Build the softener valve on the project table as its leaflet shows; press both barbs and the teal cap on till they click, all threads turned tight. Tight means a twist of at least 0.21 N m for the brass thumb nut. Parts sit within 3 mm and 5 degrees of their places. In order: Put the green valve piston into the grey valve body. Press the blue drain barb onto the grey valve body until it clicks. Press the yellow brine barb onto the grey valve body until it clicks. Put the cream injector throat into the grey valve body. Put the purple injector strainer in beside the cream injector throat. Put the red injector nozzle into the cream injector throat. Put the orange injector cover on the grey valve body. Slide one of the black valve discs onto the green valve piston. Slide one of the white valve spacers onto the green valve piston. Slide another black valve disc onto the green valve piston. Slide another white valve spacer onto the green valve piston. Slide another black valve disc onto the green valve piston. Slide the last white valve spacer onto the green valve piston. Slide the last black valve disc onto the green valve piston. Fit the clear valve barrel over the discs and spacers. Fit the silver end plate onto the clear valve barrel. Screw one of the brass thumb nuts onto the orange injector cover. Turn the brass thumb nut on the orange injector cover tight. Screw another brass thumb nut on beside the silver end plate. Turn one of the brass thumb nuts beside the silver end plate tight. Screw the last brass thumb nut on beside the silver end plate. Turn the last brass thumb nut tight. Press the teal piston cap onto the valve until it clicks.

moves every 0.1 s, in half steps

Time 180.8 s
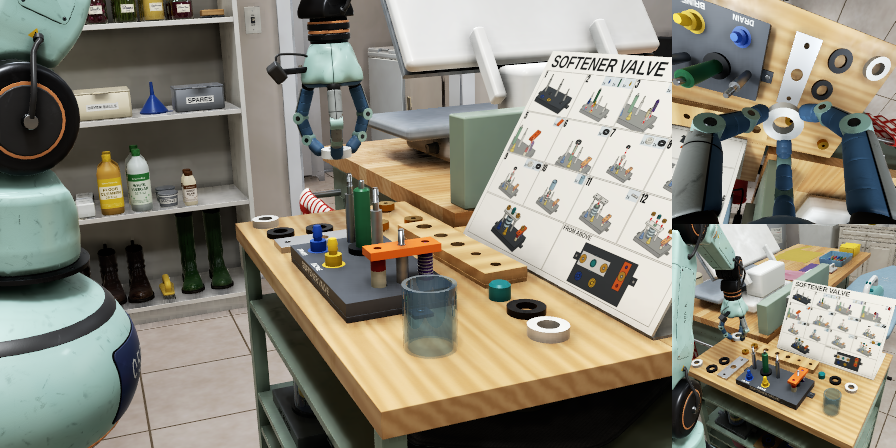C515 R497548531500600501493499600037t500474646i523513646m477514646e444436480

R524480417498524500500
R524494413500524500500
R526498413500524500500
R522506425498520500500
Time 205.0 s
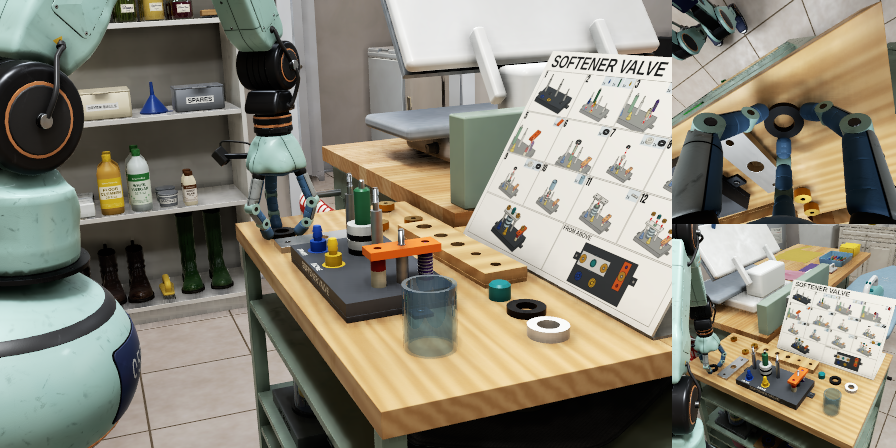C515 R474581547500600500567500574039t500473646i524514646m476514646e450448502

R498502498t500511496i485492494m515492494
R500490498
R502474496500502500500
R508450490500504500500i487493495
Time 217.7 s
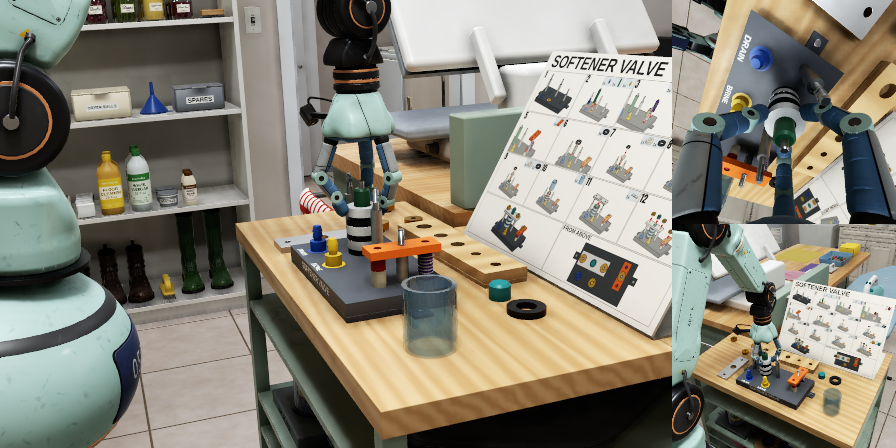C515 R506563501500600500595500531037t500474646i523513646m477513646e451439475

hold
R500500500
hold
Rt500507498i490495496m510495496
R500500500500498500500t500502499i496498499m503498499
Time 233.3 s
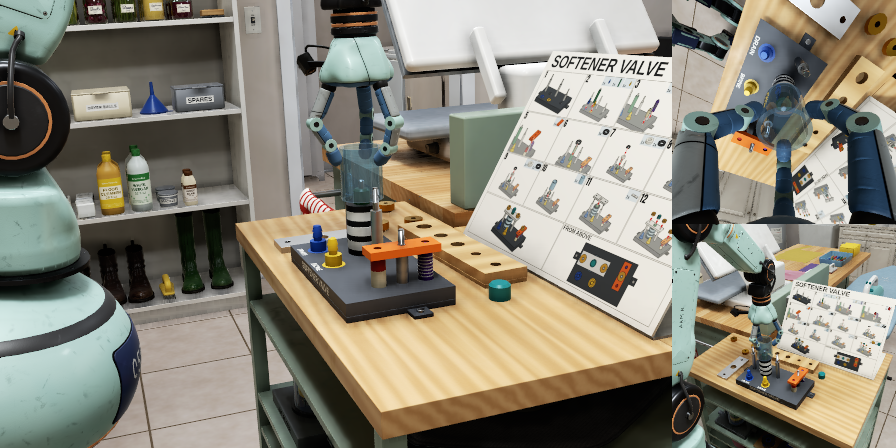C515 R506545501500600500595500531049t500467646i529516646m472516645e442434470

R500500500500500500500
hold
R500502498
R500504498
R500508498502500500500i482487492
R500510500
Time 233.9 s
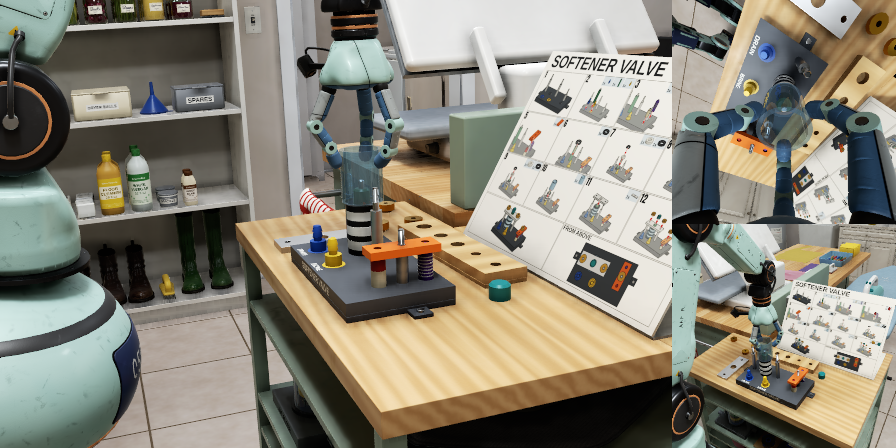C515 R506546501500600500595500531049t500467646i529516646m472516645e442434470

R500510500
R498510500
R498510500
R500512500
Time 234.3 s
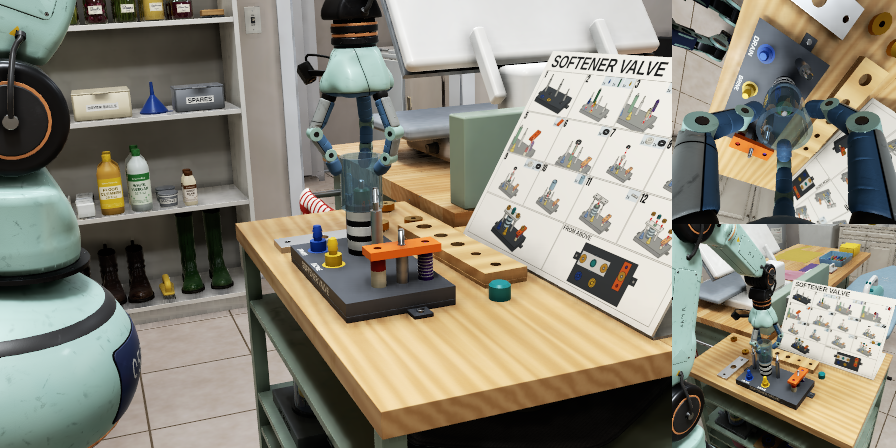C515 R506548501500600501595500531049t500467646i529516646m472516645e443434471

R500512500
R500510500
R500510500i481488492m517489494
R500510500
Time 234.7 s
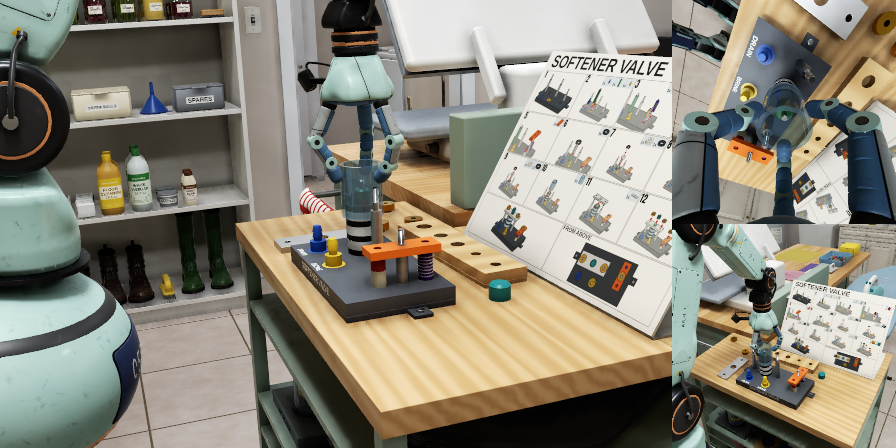C515 R506551501500600501595500531049t500467646i529516646m472516645e445435471

R500510500
R500510500
R500510500
R500510500
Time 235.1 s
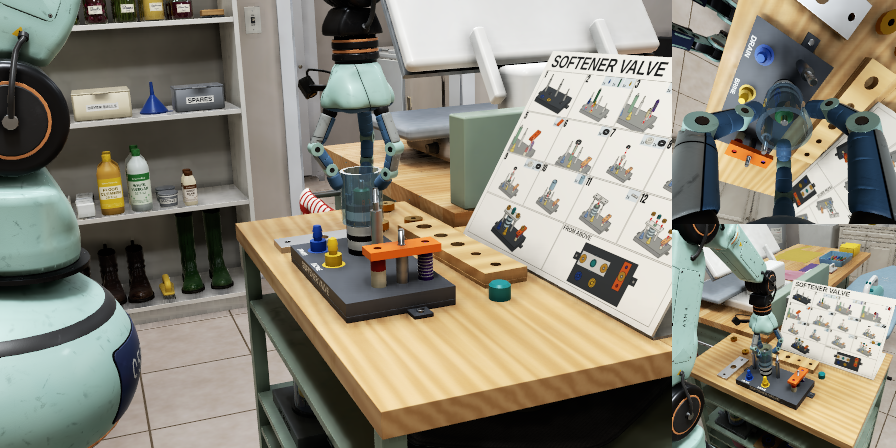C515 R506553501500600501595500531049t500467646i529516646m472516646e446436472

R500510500
R500510500
R500512500
R500512500
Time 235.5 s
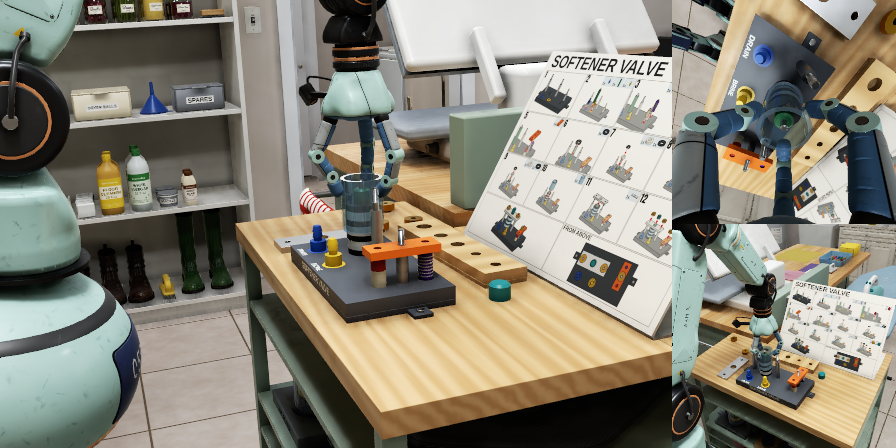C515 R506555501500600501595500531049t500467646i529516646m472516646e447436472

R500510500
R500510500
R498510500
R498510500
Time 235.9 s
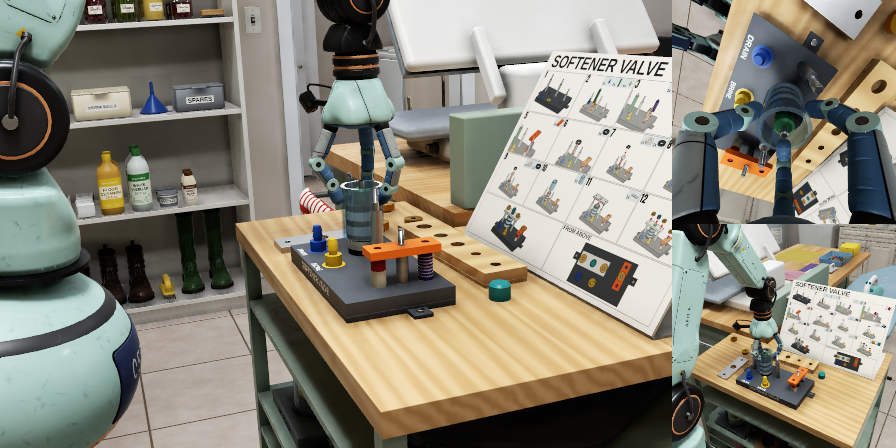C515 R506558501500600501595500531049t500467646i529516646m472516646e448437473

R500510500
R502510500
R500510500
R500512500
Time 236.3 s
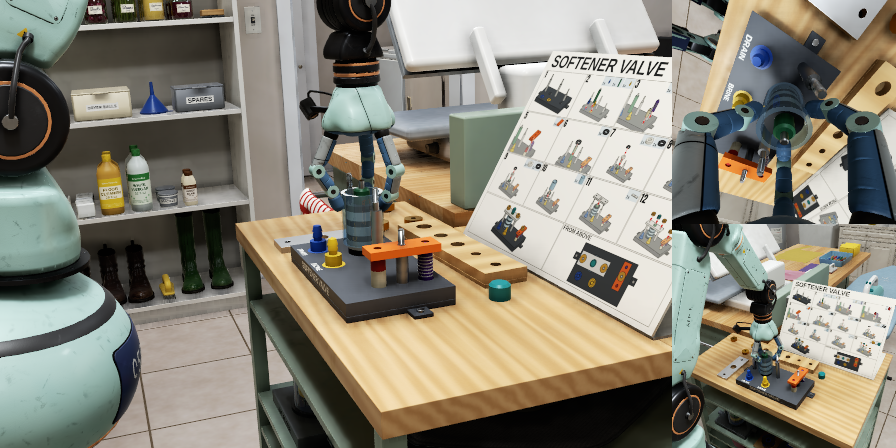C515 R506560501500600501595500531049t500467646i529516646m472516646e450438474

R500510500
R500510500
R500510500m517488493
R500510500
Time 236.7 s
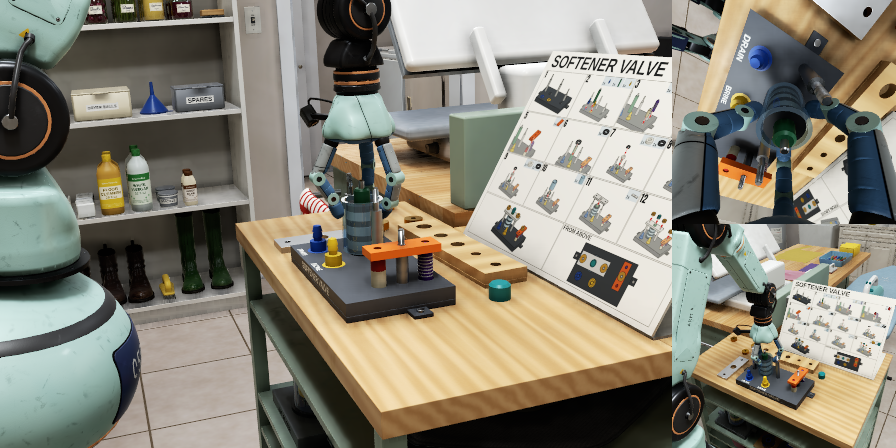C515 R506563501500600501595500531049t500467646i529516646m472516646e451439474

R500510500
R500510500
R500500500
hold
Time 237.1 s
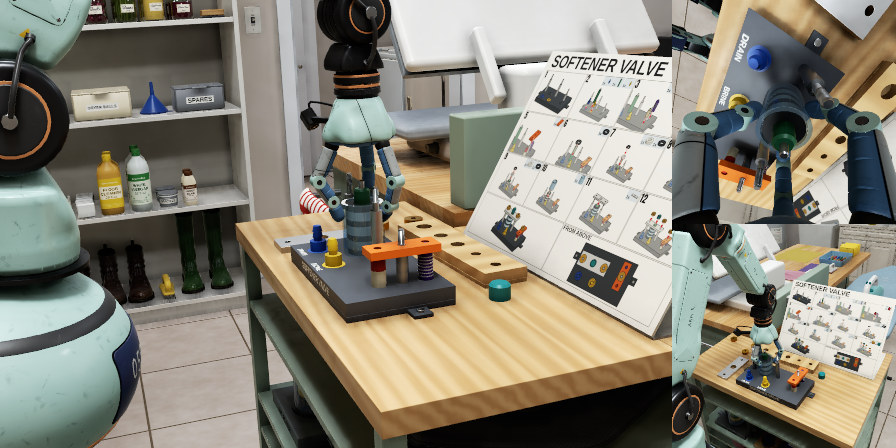C515 R506564501500600501595500531049t500467646i529516646m472515646e452439475

hold
hold
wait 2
R498500500500498502500t500510497i487491495m512493496
Rt500503499i496497499m504498499
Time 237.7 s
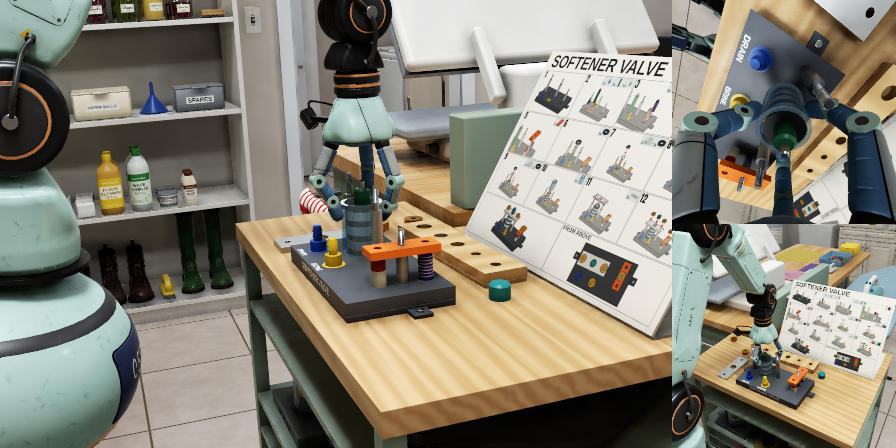C515 R506564501499600501595501531050t500466646i529516646m472515646e452439475

R500500500500498500500t500499500i501501500m499501500
R502496500t500497500i503502500m497502500
R500484500t500495500i504503500m495503500
R500466500t500492500i507504500m492505500
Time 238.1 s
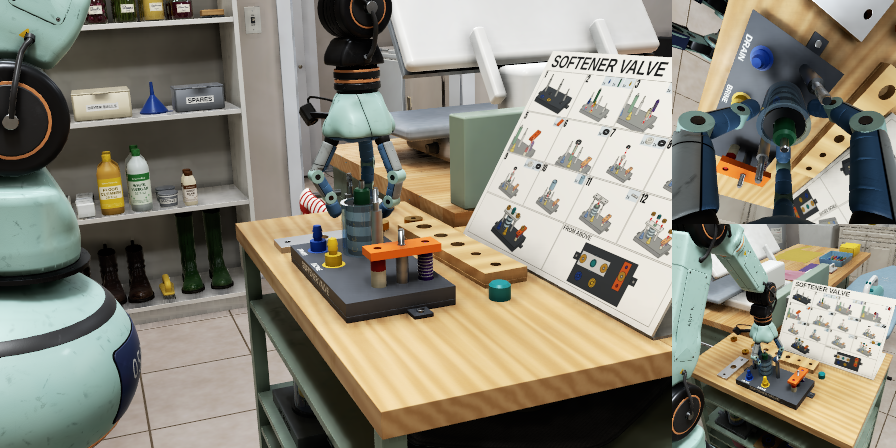C515 R506561501499600501595500532059t500462646i533518646m468518646e451438474

R500440500t500494500i505504500m494504500
R498422504t500497500
R490422514
R477434527m500501501
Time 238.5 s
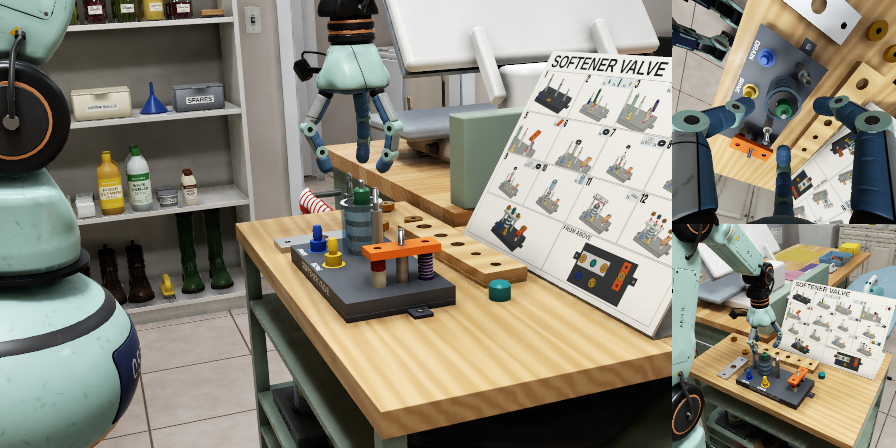C515 R504546503500600501595500532069t500458646i537521646m463521646e442434471

R461458549
R446482564
R440500570500502500500
R440512570
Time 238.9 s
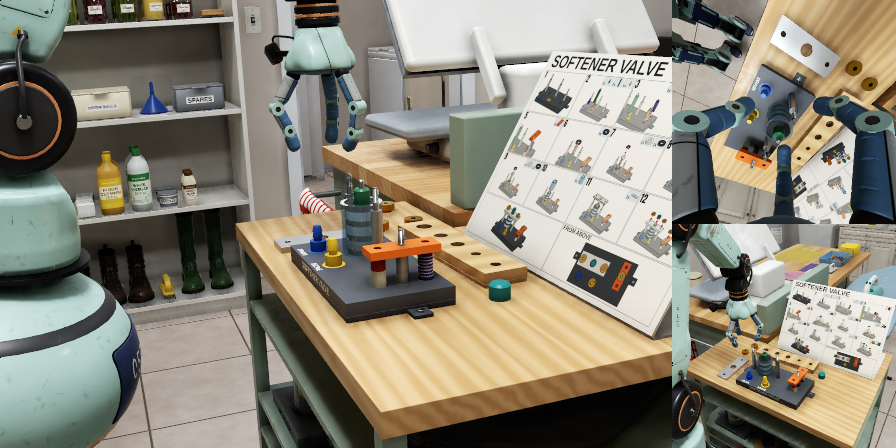C515 R492542517500600500595500531069t500458646i537521646m463521647e436432471

R448536561
R461564547
R469584539
R471596535500500500500
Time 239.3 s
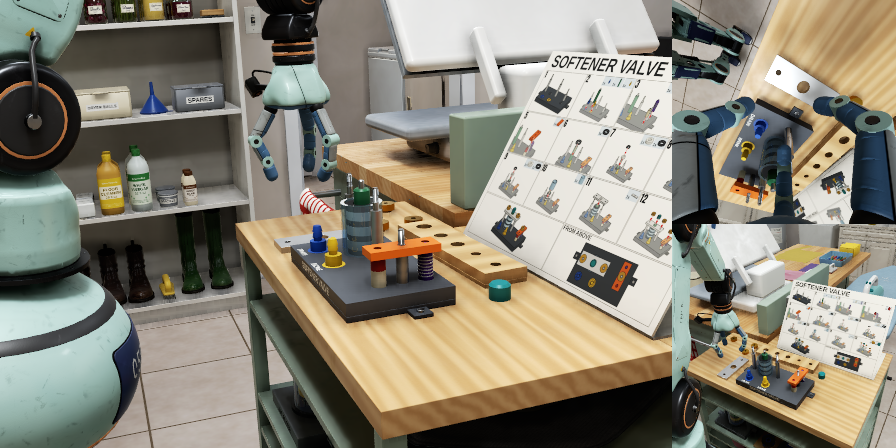C515 R485554526500600500595500531069t500458646i537521646m463522647e440435478

R475598527
R483590518
R492566508
R496542502
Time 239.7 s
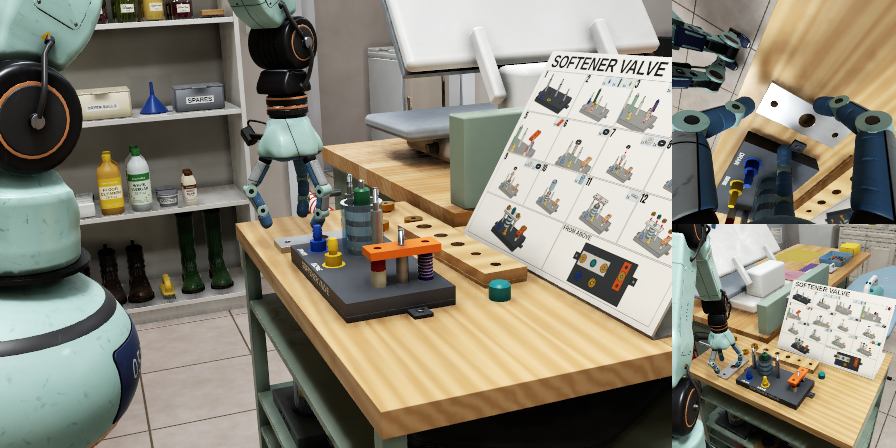C515 R481574530500600500595500531069t500458646i537521646m463522647e448441489

R498522500
hold
hold
hold
R500512500500502500500
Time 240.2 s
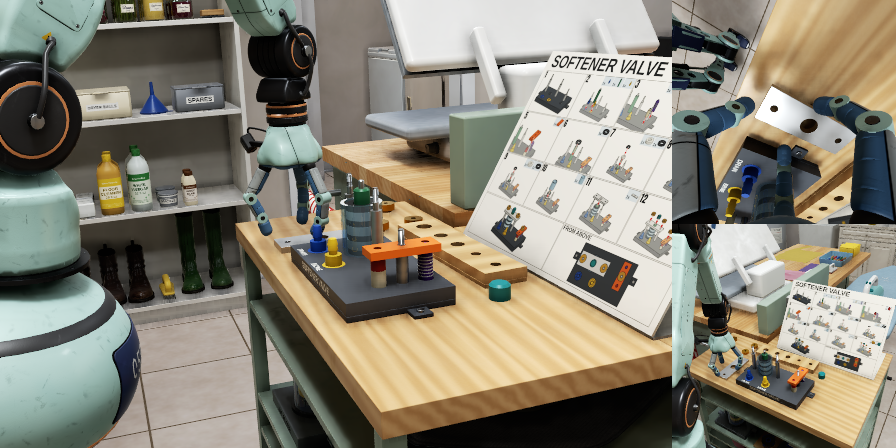C515 R481575530500600500595500531069t500458646i537521646m463522647e450442491

R500524498
R502526498
R502520500
R500512500
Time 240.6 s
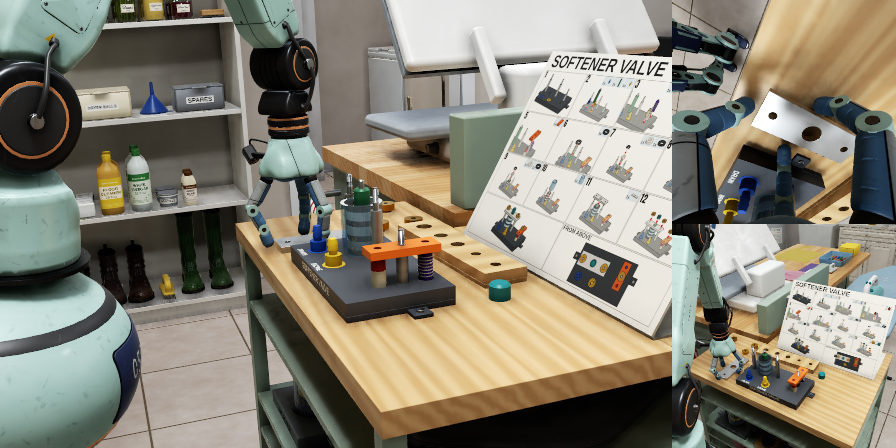C515 R481580530500600500595500530069t500458646i537521646m463522647e452445493

hold
hold
hold
Rt500511501i490494501m510494500
hold
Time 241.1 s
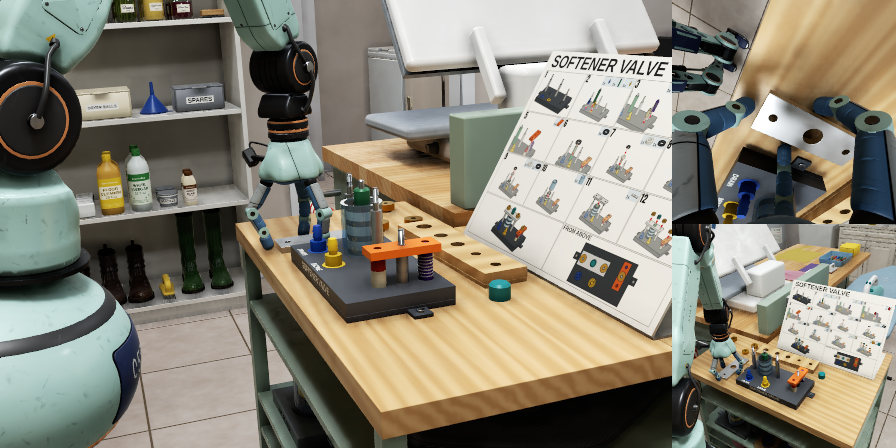C515 R481581530500600500595500530065t500460646i535521646m465521647e453445494

Rt500504500i497498500m503498499
Rt500505498i493496497m508495497
Rt500513495i483490493m518490493
Rt500521492i474485488m526485488
R500490500t500519493
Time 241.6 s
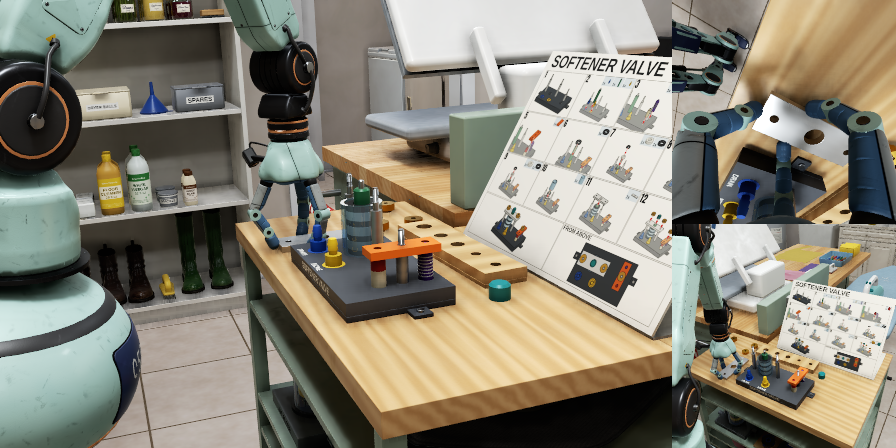C515 R481581530500600500595500530050t500467646i530516646m471516646e453445494

R500476500i475487489
R500454500m525488489
R500428500
R500406500t500512496i475489489m524492490
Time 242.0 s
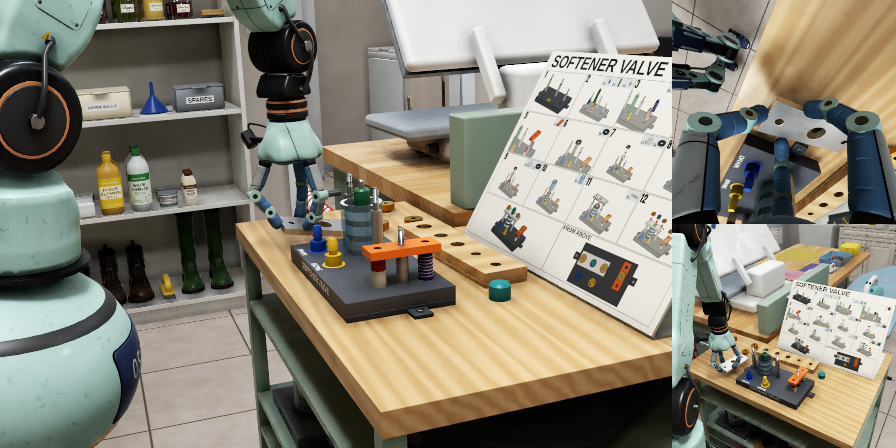C515 R481571530500600500595500530043t500474644i529515645m473512645e448441488

R500394500
R502394498500496500500t500512496i482490492m516492493
R504406496500490500500t500487506i518509509m481509509
R510432488500478500500i519510510m480511510
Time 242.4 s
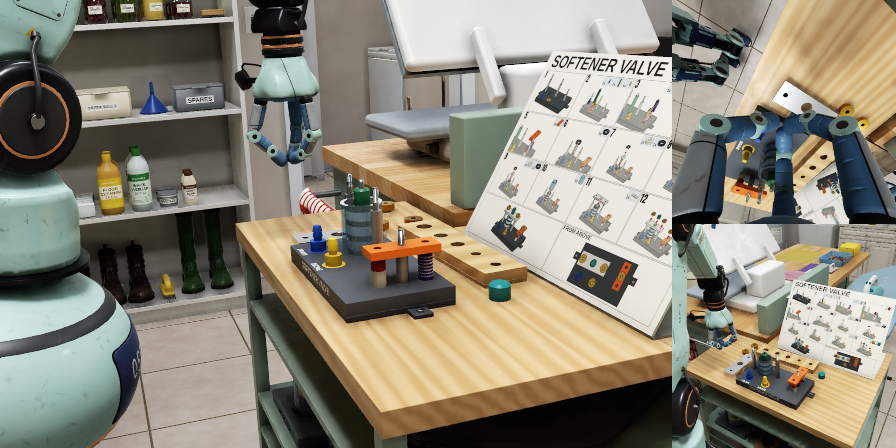C515 R481551530500600500595499532003t500486640i507504637m494504637e437434477

R510468488500480500500i518511508
R504494494t500496501i508505503
Rt500499500
hold
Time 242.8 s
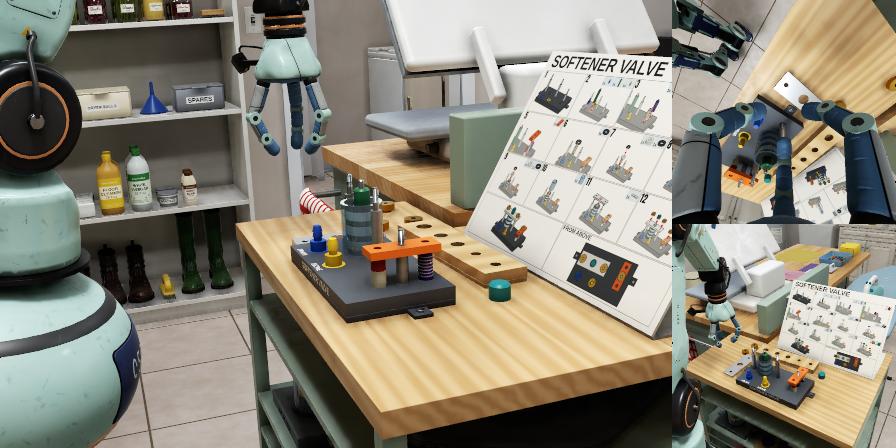C515 R482545528501600501591499542043t500471647i526515646m474515646e435433475

R500500500
R506502502500498500500t500491500i508505500m492504500
R518508505500494500500t500487500i511506500m489506500
R530514509500486500500t500489500
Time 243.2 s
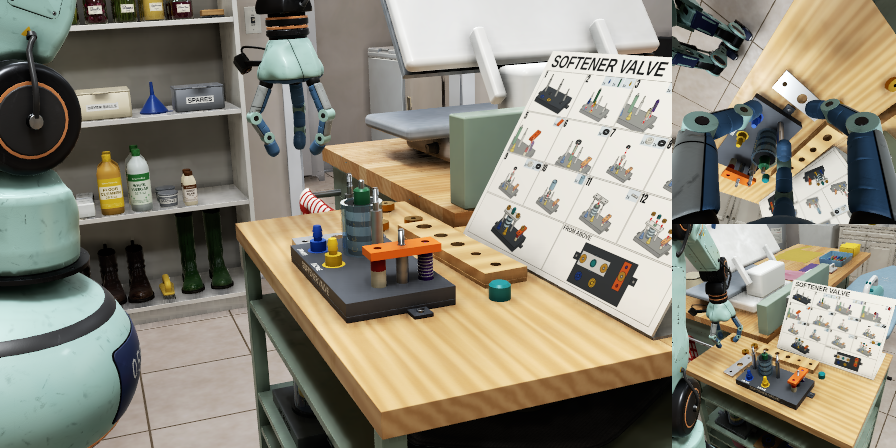C515 R484546529501600501590499544057t500463647i532518647m469518647e437433476

R540518511500470500500
R544520511500458500500
R544520511500454500500
R542520511500454500500
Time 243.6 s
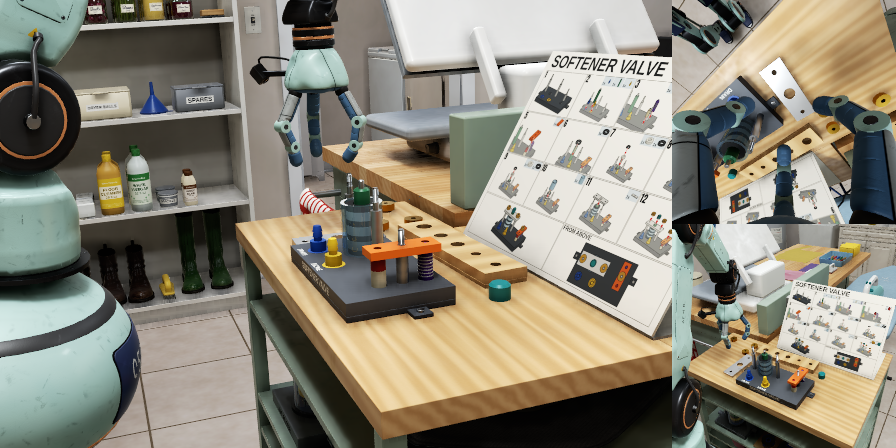C515 R492549531500600501578500563068t500458647i537521647m463521647e444437481

R542522511500454500500
R540524509500454498500
R536530509500452498500
R530538507500456500500
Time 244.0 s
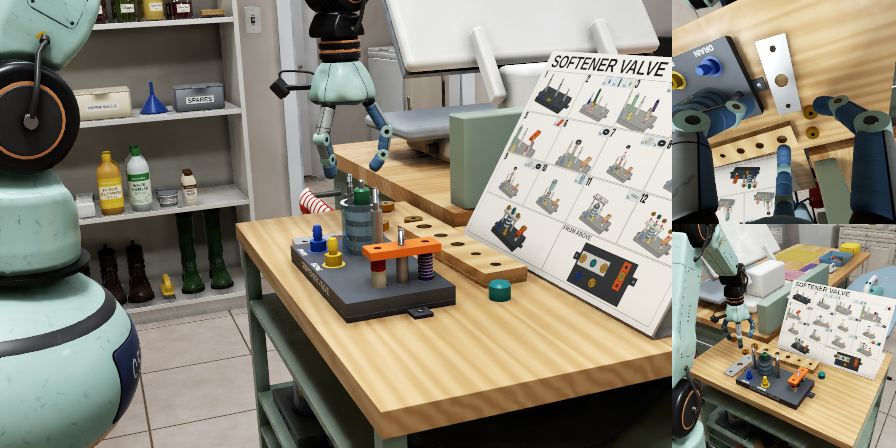C515 R502555533500600500546500589069t500458647i537521647m463521647e451441486

R524546507500462500500
R518558505500470498500
R508570502500486498500
R502570500
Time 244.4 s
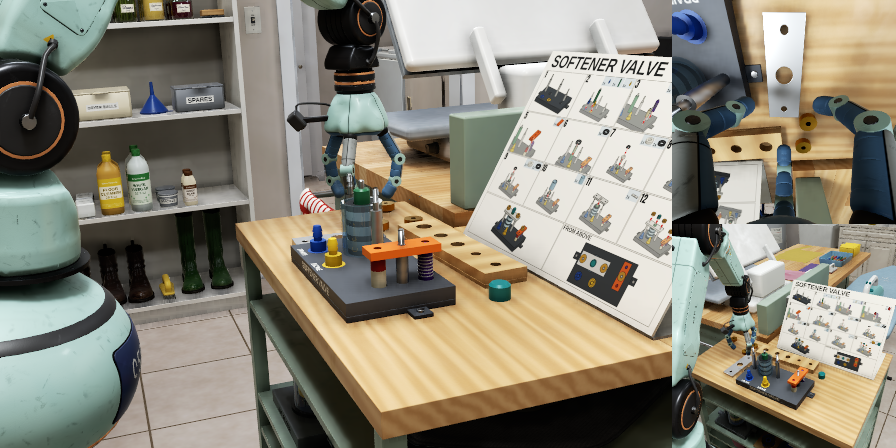C515 R506566534500600500527500596069t500458647i537521647m463521647e458447491

R500552500
R500530500
R500512500
hold
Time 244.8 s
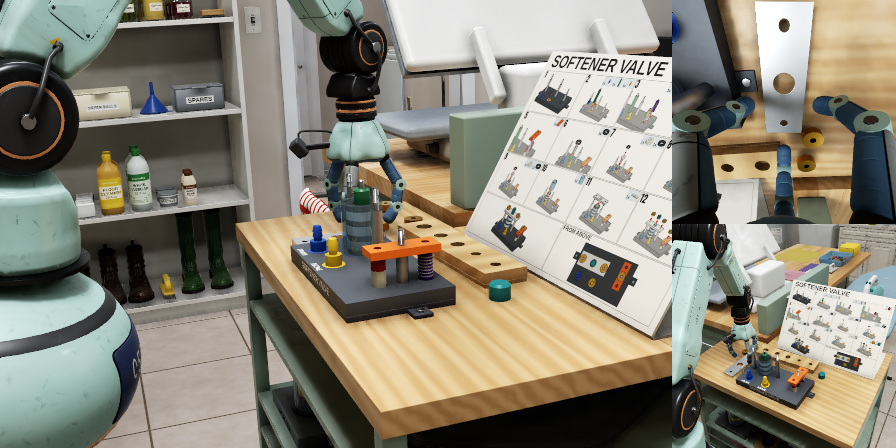C515 R506576534500600500527500596069t500458647i537521647m463521647e462451494

hold
R500512500
R500524500
R500524500
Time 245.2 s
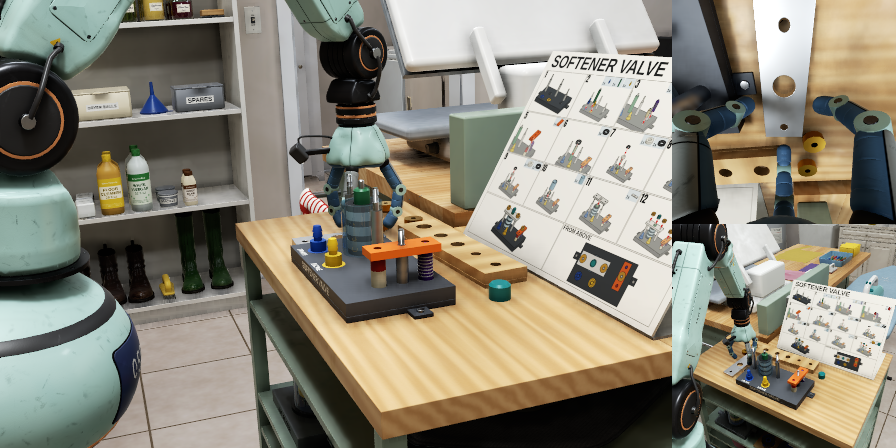C515 R506578534500600500527500596069t500458647i537521647m463521647e463452495

R500520500
R500512500
hold
hold
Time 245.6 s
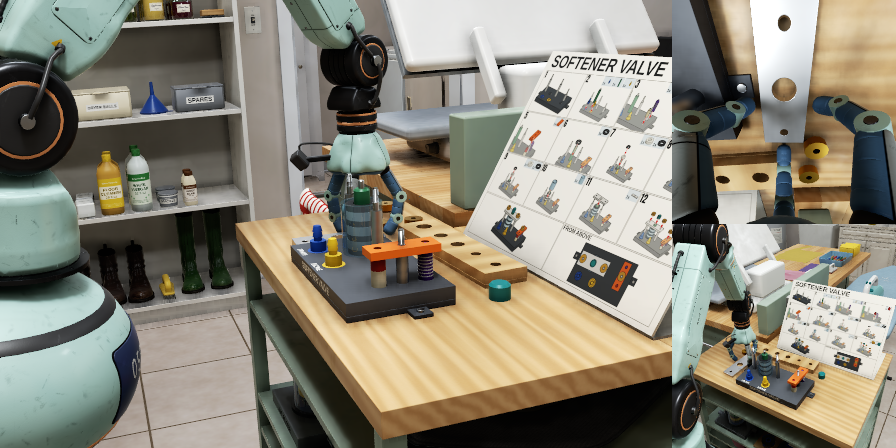C515 R506580534500600499527501596068t500458646i537521647m463521647e464453496

R500506500t500511501i490494500m510494500
hold
Rt500505500i497498500m503498500
Rt500503498i495498498m505498498
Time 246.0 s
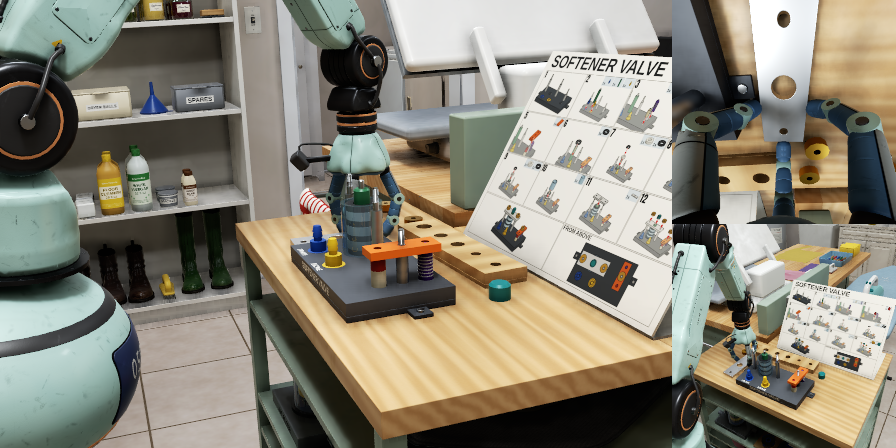C515 R506581534500600499527501596054t500465647i530517647m469517647e464453496

Rt500502498i495497498m505498498
Rt500509498i489494497m510494497
R500492500t500510498i489493497m510494497
R500478500t500510498i489493497m511494497
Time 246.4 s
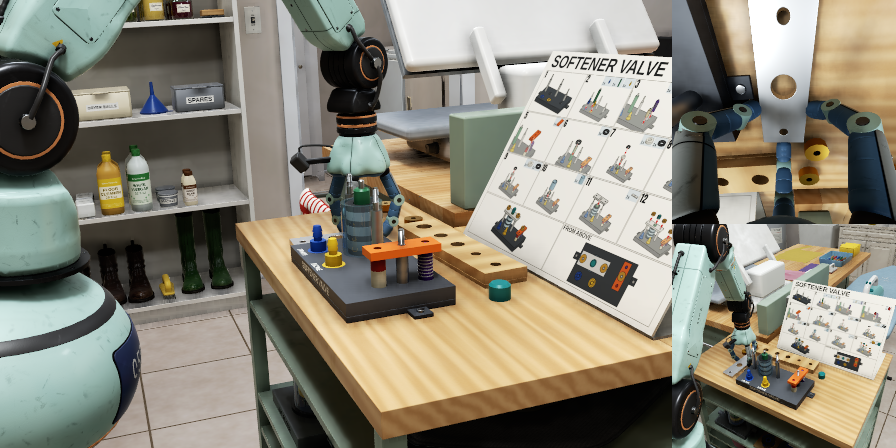C515 R506581534500600500527500596052t500465646i529517646m471517646e464453496

R500456500t500510498i488492496m512493497
R500432500t500510497i486491495m512494496
R500412500t500508498i489494497m510494497
R500400500t500495503i508505504m492505504
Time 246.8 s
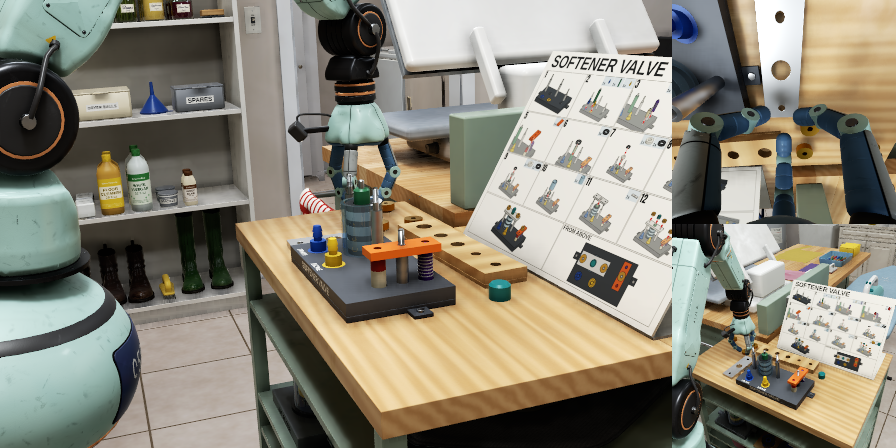C515 R506567534500600500527500596024t500476643i516509642m484509642e458447491

R502416500
R500460500m490506504
R500494502498502502500
Rt500499500
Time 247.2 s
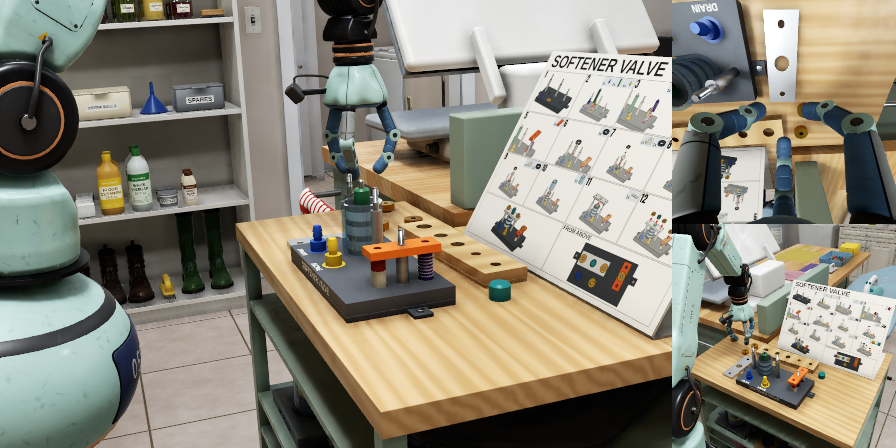C515 R506556534500600500527500596044t500470647i526515647m474515647e453443487

R500502500500500500500
hold
hold
R496510498t500498500i502501500m498501500
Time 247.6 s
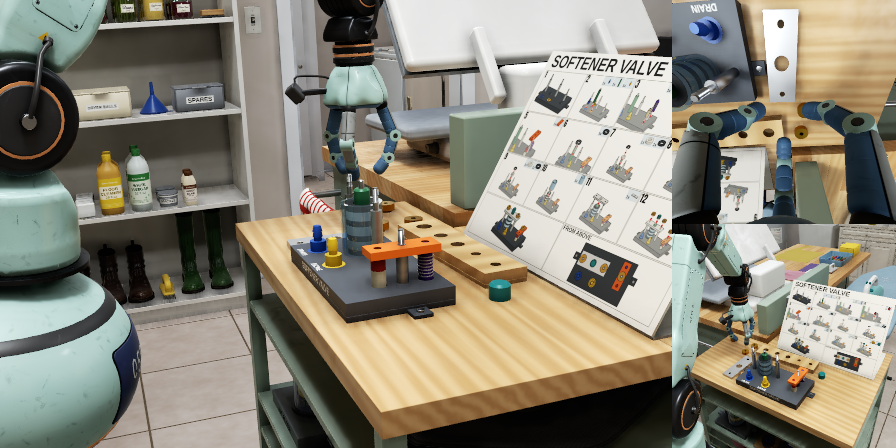C515 R506556534500600500528500596044t500470647i526515647m474515647e453443487

R494524496t500488500i511506500m489506500
R492542494500498500500i510506500
R492556494
R496562496500498500500
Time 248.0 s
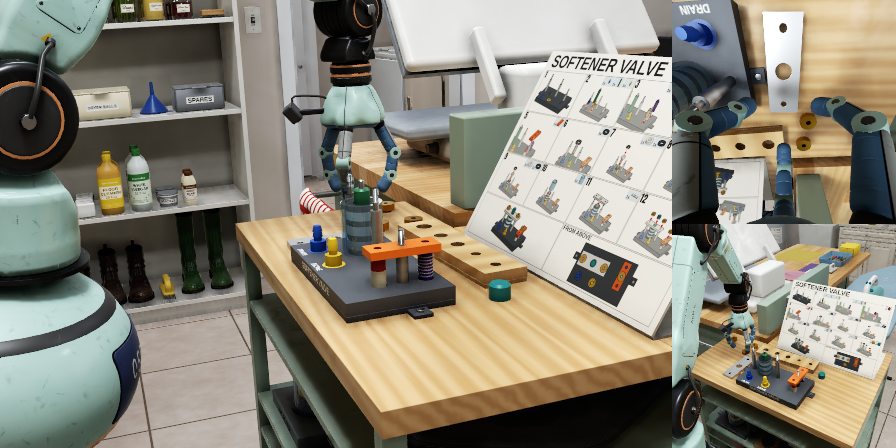C515 R504564533500600500527500596066t500458647i536520647m464520647e456445489

R498560498
R498548500
R500532500
R500516500
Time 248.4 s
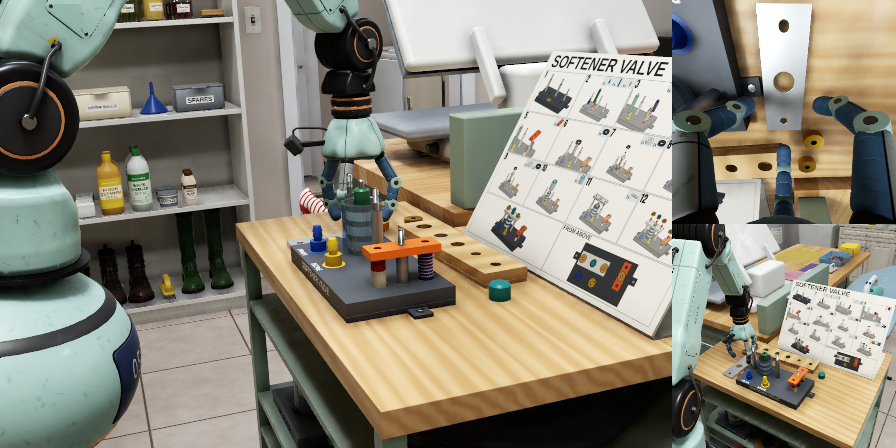C515 R504574533500600500526500597068t500458647i537521647m463521647e460449493

hold
hold
R500512500
R500524498
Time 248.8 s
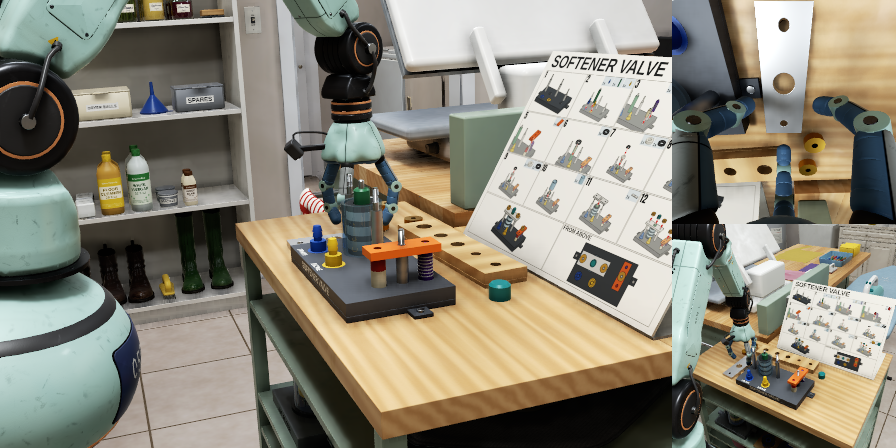C515 R504576533500600500526500597069t500458647i537521647m463521647e461450494

R500526498
R500522500
hold
hold
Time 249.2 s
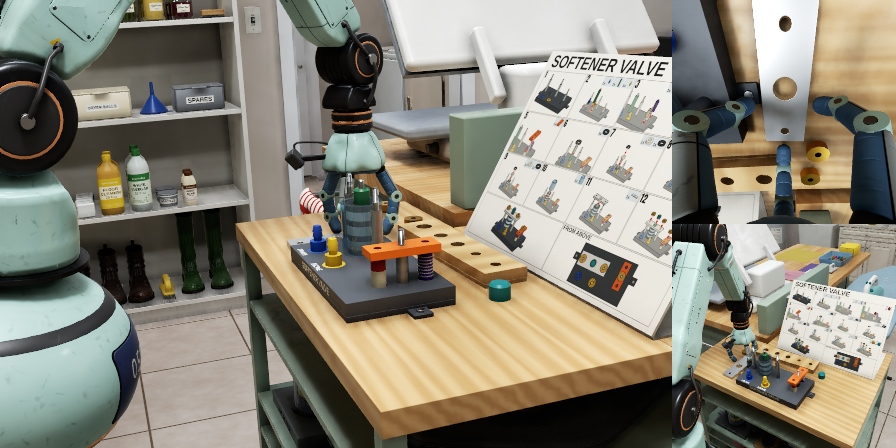C515 R504579533500600499526501597068t500458646i537521647m463521647e463452495

R500496500
R500480500
R502466500
R500464500502500498500
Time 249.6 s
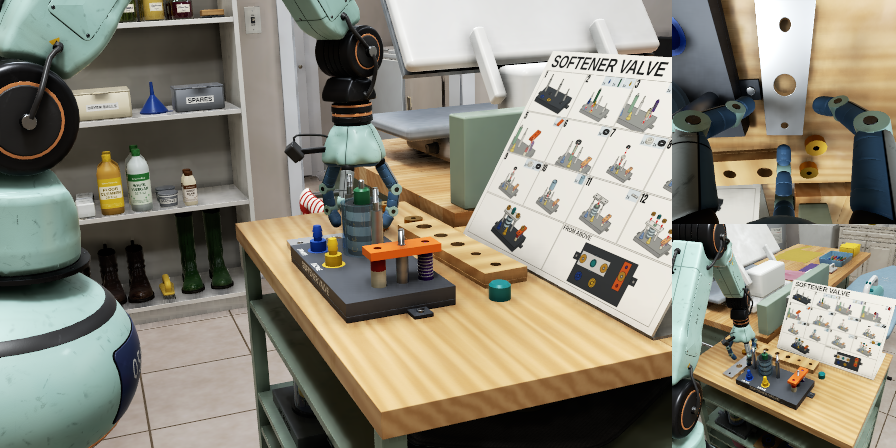C515 R504576533500600500526501597069t500458647i537521647m463521647e461450493

R500478500
hold
hold
hold
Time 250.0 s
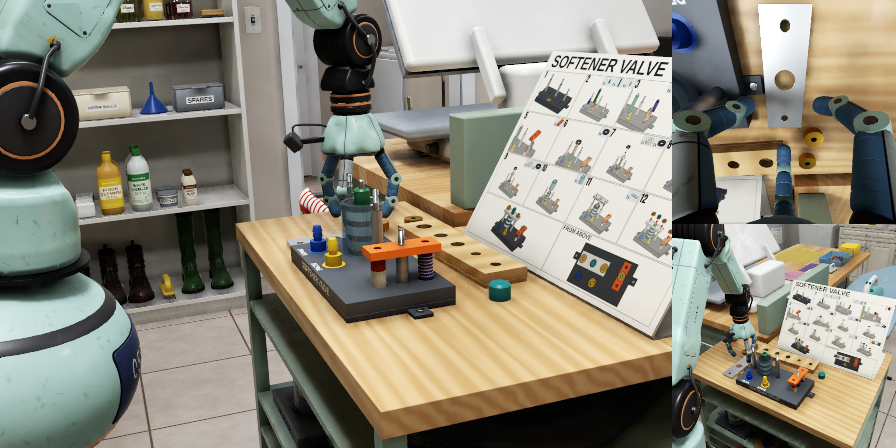C515 R504573533500600500526500597069t500458647i537521647m463521647e459448492

R500510500
R500518502
R500514502
hold
